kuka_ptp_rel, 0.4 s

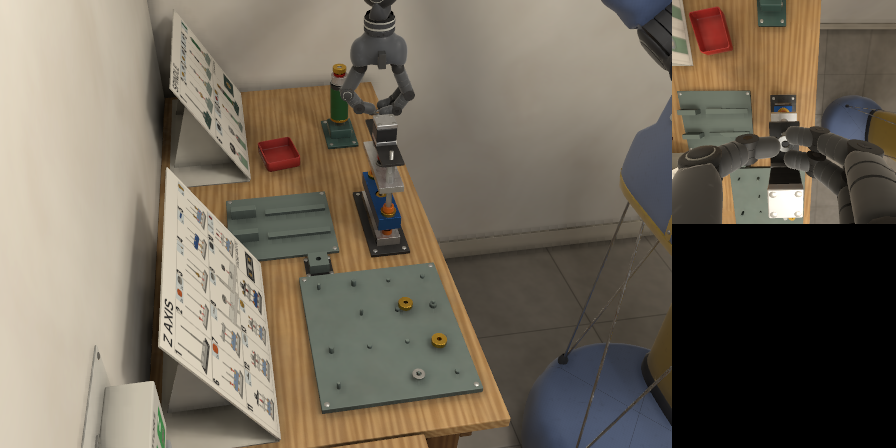R joints 135 44 -127 116 -74 27 -21, 676 -285 233, -2 1 -100, -100 7 2, 4, tips 0 -16 159, 15 11 161, -15 11 161. Torso joints 554. Base. Camera 961 933 976, -12 -76 -64, -99 16 0

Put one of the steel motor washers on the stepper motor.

PTP_REL {A1 -0.89, A2 0.31, A3 -1.04, A4 1.02, A5 1.88, A6 -2.14, A7 0.90}
GRIP(0.0)
SET_torso({t1 0.9})
